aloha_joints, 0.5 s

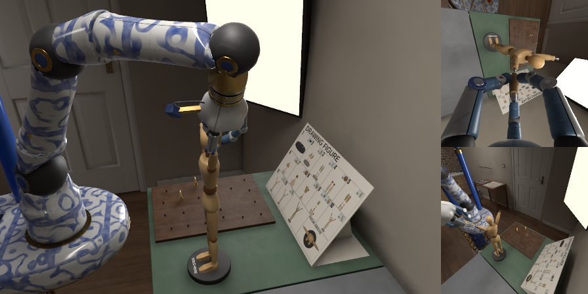R joints 41 22 9 70 23 105 -89, 456 -147 487, -1 52 -86, 50 75 44, 12, tips 0 -14 145, 12 6 145, -12 6 145. Torso joints 588. Base. Camera 334 -772 828, 18 85 -49, 98 -21 -2
[0.710, 0.390, 0.156, 1.216, 0.401, 1.834, -1.560, 0.08, 0.000, -0.014, 0.145, 0.012, 0.006, 0.145, -0.012, 0.006, 0.145, 0.588, 0.000, 0.000, 0.000]

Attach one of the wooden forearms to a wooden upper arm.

[0.707, 0.381, 0.157, 1.242, 0.401, 1.816, -1.563, 0.00, 0.000, -0.005, 0.141, 0.001, -0.001, 0.139, -0.002, 0.000, 0.139, 0.588, 0.000, 0.000, 0.000]
